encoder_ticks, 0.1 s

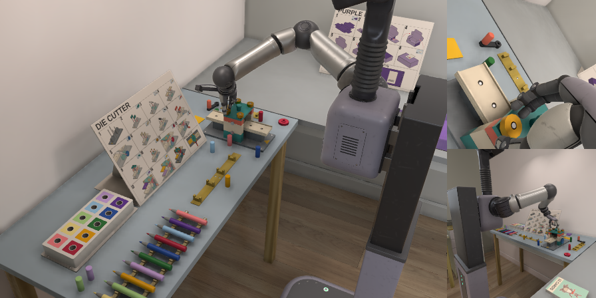R joints 112 32 55 93 -99 -91 134, 535 -181 130, 0 1 -100, 23 -97 0, 32, tips 12 17 104, 20 62 105, 5 62 106, -8 34 55. Torso joints 761. Base. Camera -127 1102 1007, 38 -72 -59, -88 -47 0
3324,2411,2671,3108,917,1008,3569,32,12,17,104,20,62,105,5,62,106,-8,34,55,761,0,0,2048

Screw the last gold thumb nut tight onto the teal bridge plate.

3373,2446,2671,3144,906,1008,3502,32,12,17,104,20,62,105,5,62,105,-8,34,54,761,0,0,2048
